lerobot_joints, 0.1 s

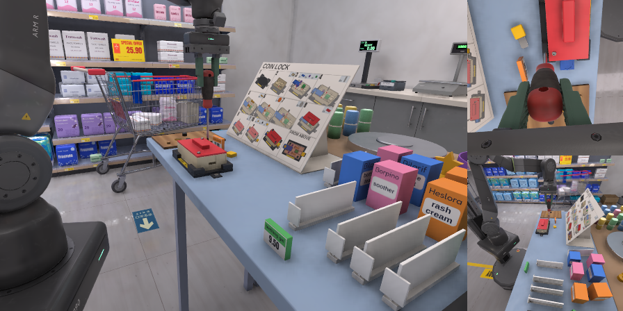R joints -51 22 73 -1 85 -61, 410 321 210, 1 -2 -100, -93 -37 0, 31. Torso joints 378. Base. Camera 370 -440 266, 14 93 -33, 99 -14 3
{"j1.pos": -50.9, "j2.pos": 22.3, "j3.pos": 73.0, "j4.pos": -1.0, "j5.pos": 85.2, "j6.pos": -61.0, "grip.pos": 28, "t1.pos": 378.1, "forward.pos": 0.0, "left.pos": 0.0, "turn_left.pos": 0.0}

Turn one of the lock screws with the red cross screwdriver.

{"j1.pos": -50.8, "j2.pos": 21.9, "j3.pos": 69.3, "j4.pos": -1.0, "j5.pos": 89.1, "j6.pos": -71.6, "grip.pos": 0, "t1.pos": 378.1, "forward.pos": 0.1, "left.pos": 0.0, "turn_left.pos": 0.0}
